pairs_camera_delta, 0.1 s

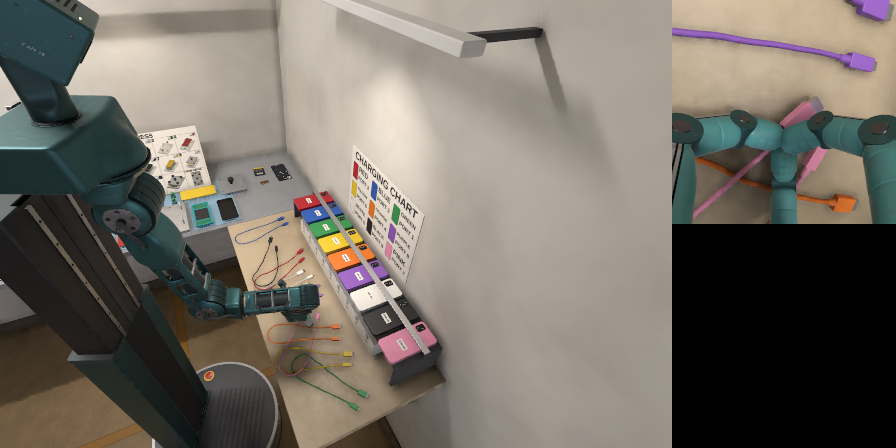R -107 310 1153, 19 40 90, 98 -13 -14, 0, tips 0 -10 136, 5 3 134, -8 5 137. Base. Camera 1016, 3 -74 -67

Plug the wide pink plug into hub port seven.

position x=+0 y=+0 z=+0 grip=-1 thumb thumb_x=+0 thumb_y=+11 thumb_z=-8 index index_x=-10 index_y=-6 index_z=-9 middle middle_x=+15 middle_y=-8 middle_z=-12 | base forward=+0 left=+0 turn_left=+0.0
